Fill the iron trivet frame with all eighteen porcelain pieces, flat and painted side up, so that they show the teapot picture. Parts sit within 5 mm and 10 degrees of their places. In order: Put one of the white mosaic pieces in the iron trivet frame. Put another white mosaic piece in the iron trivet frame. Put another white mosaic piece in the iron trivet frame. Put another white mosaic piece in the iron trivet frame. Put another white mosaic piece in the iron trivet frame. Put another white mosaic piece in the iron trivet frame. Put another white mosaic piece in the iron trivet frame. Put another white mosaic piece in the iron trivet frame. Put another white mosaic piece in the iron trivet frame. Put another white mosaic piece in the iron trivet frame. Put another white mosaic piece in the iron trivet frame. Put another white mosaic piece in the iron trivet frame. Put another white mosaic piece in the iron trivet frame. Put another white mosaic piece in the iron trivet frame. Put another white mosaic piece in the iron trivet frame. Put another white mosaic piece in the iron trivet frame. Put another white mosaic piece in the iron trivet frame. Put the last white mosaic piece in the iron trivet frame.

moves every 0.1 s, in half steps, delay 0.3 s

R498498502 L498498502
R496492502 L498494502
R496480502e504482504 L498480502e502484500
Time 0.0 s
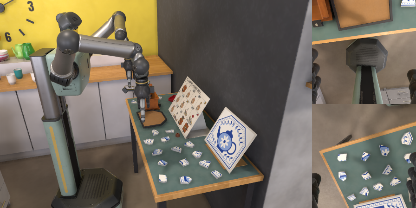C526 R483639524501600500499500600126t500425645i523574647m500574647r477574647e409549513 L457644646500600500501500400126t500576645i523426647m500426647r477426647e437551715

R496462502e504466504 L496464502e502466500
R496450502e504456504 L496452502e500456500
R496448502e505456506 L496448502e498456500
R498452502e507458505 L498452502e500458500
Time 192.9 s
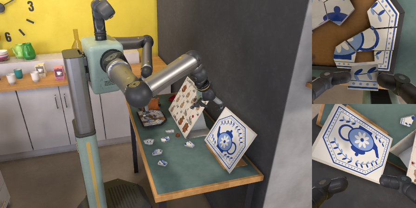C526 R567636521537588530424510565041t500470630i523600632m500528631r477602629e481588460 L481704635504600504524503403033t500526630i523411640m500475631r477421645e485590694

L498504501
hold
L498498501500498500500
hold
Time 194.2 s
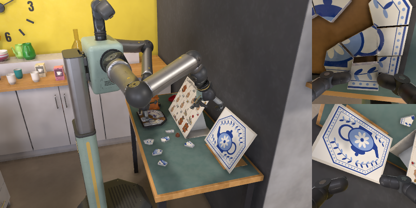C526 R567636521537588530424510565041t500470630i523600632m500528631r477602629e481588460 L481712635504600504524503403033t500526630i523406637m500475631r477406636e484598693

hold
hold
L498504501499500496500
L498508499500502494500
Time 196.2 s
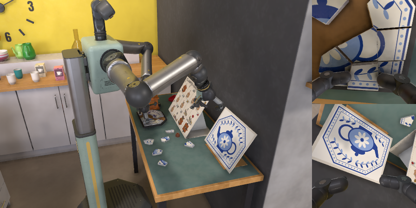C526 R567636521537588530424510565041t500470630i523600632m500528631r477602629e481588460 L481716635508600504524502403033t500526630i523396628m500475631r477397628e484601692

hold
hold
Lt500491496m500515494
Lt500500501m500501500
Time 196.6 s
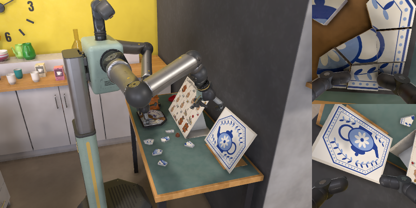C526 R567636521537588530424510565041t500470630i523600632m500528631r477602629e481588460 L481716635508600504524502403033t500526629i523396628m500475631r477397628e484602692

Lt500501500m500499500
hold
Lt500502500m500498500
Lt500503500
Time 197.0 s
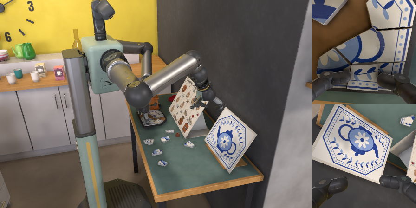C526 R567636521537588530424510565041t500470630i523600632m500528631r477602629e481588460 L481716635508600504524502403034t500526629i523396628m500475631r477397628e484602692

Lt500504500m500497500
Lt500504501m500496500
hold
Lt500503501
Lm500498501
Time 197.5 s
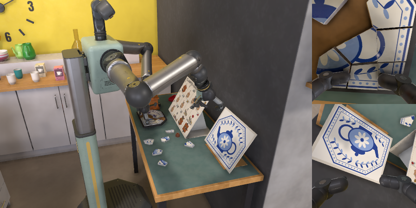C526 R567636521537588530424510565041t500470630i523600632m500528631r477602629e481588460 L481717635508600504524502403036t500528629i523396628m500474631r477397628e484602692

hold
Lt500502502
L498494501m500499501
L498486501
L499470502499500502500t500499500m500501500
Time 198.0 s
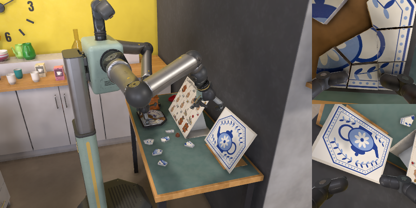C526 R567636521537588530424510565041t500470630i523600632m500528631r477602629e481588460 L481717635508600504524502403041t500530629i523396628m500471631r477397628e484602692

L499452502496502507500t500498499i500501501m500502499
L501452502495502509500
L502464501495504509500t500498499
L500480500496502507500r500501501
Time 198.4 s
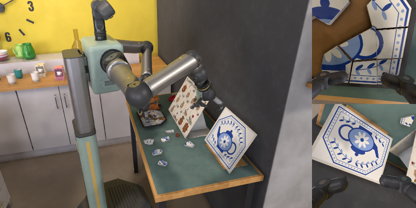C526 R567636521537588530424510565041t500470630i523600632m500528631r477602629e481588460 L481713635507600504524502403044t500532630i523396628m500471632r477397628e484600693

hold
L498498501499500502500
hold
hold
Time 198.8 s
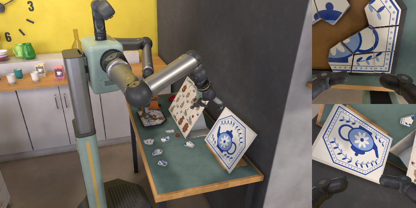C526 R567636521537588530424510565041t500470630i523600632m500528631r477602629e481588460 L482705635501600500522500402040t500530629i523397629m500472631r477397629e483593697

B499497500
B495490500
B490479500
B484468500
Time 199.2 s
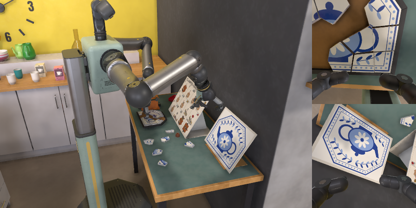C526 R567636521537588530424510565041t500470630i523600632m500528631r477602629e481588460 L482705635500600500522500402040t500529629i523397629m500472631r477397629e483593697

B480460500
B476452500
B474447500
B471442500
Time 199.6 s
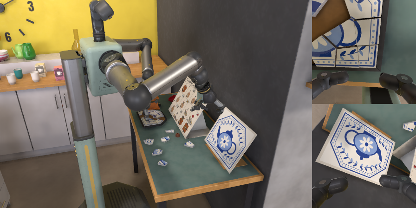C526 R566636511537588530424510565041t500470630i523600632m500528631r477602629e480588451 L481706624500600500522500402040t500529629i523397629m500472631r477398629e482593687

B472443500
B471443500
B473447500
B476452500
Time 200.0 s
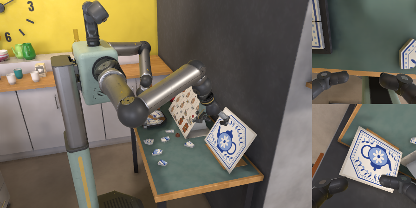C526 R564636483537588530424510565041t500470630i523600632m500528631r477602629e478588426 L478705597500600500522500402040t500529629i523397629m500472631r477398629e480593662

B480459500
B485469500
B489478500
B494489500
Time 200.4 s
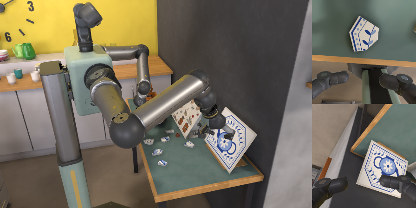C526 R561636458537588530424510565041t500470630i523600632m500528631r477602629e476588400 L476705572500600501522500402040t500529629i523397629m500472631r477398629e477593636

hold
hold
hold
hold
